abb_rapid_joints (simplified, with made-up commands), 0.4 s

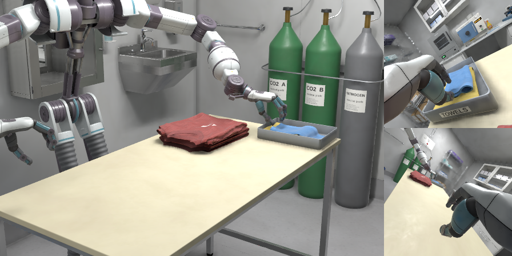R joints 45 77 -42 67 153 -79 -103, 577 -609 183, 18 46 -87, 30 81 50, 60, tips 21 18 153, 30 98 155, 6 98 155. L joints 64 72 -83 100 -14 -47 109, 721 540 73, 47 18 -86, -81 -30 -50, 27, tips 22 -34 153, 30 -82 155, 6 -81 155. Torso joints 530. Base. Camera 2035 -1506 764, -64 71 -29, 74 67 0
T_ROB_R: MoveAbsJ [44.5,77.2,-42.4,67.2,153.1,-78.6,-102.6], v10, fine, tool0;
T_ROB_R: g_MoveTo 59.9;
T_ROB_R: Set_thumb [21.0,17.7,153.3];
T_ROB_R: Set_index [30.1,97.8,154.5];
T_ROB_R: Set_middle [5.7,98.1,154.6];
T_ROB_L: MoveAbsJ [64.4,72.4,-82.8,100.0,-13.9,-47.0,109.0], v10, fine, tool0;
T_ROB_L: g_MoveTo 26.5;
T_ROB_L: Set_thumb [21.6,-34.4,153.2];
T_ROB_L: Set_index [29.5,-81.6,154.6];
T_ROB_L: Set_middle [5.8,-81.1,154.7];
Set_torso [530.2];
Set_base [0.0,0.0,0.0];

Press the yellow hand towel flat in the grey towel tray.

T_ROB_R: g_MoveTo 60.0;
T_ROB_R: Set_thumb [21.2,18.1,153.3];
T_ROB_R: Set_index [30.0,98.0,154.5];
T_ROB_R: Set_middle [5.8,97.5,154.5];
T_ROB_L: MoveAbsJ [65.5,73.7,-82.9,101.7,-9.7,-46.3,105.5], v30, fine, tool0;
T_ROB_L: g_MoveTo 26.7;
T_ROB_L: Set_thumb [21.6,-34.6,153.2];
T_ROB_L: Set_index [29.5,-81.7,154.1];
T_ROB_L: Set_middle [5.8,-81.0,154.7];
Set_base [0.0,0.1,0.0];
